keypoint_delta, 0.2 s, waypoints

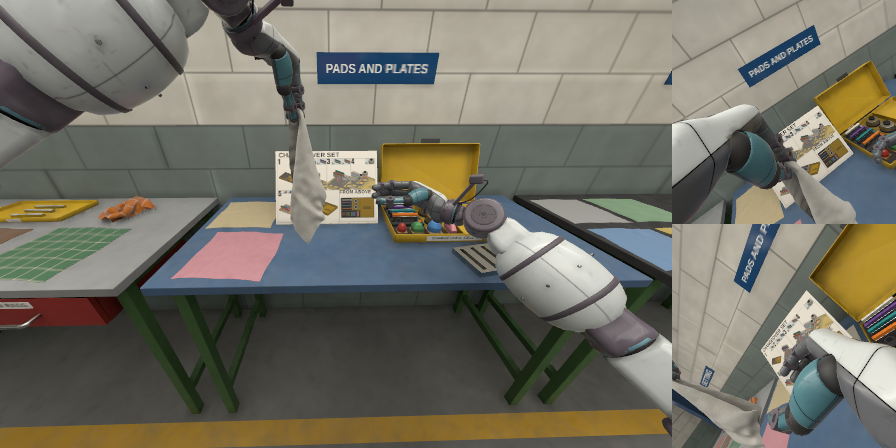R 124 233 590, -100 4 1, 1 0 100, 56, tips 22 20 153, 30 96 155, 6 96 154. L -97 24 588, 13 96 24, -18 26 -95, 0, tips 21 -51 153, 34 -62 155, 7 -60 154. Base. Camera 1301, 0 48 88, 100 0 0

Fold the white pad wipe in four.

R497500498499497510501498495t500506499i500497500m500499500 L499500501502500500503500500t504472488i494519492m500508496 B500500500
